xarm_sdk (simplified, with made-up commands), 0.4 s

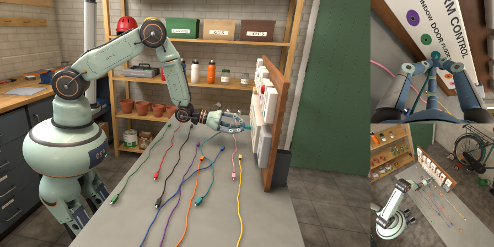R 653 148 88, 99 -1 -17, 8 -86 50, 0, tips 0 -6 146, 8 5 145, -6 4 146. Base. Camera 621 -855 477, -19 91 -36, 98 22 3
arm.set_servo_cartesian([652.8, 147.6, 88.2, 108.3, -58.4, 73.9])
arm.set_gripper_position(0)
arm.move_thumb(0.0, -6.2, 146.0)
arm.move_index(8.1, 4.7, 145.5)
arm.move_middle(-6.3, 4.0, 145.8)
base.move(0.0, 0.0, 0.0)

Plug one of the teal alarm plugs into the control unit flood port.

arm.set_servo_cartesian([661.2, 147.9, 87.6, 108.6, -58.4, 73.9])
arm.set_gripper_position(167)
arm.move_thumb(0.0, 14.0, 131.9)
arm.move_index(-18.3, -10.6, 124.2)
arm.move_middle(18.2, -10.5, 124.3)
base.move(0.3, 0.2, 0.0)
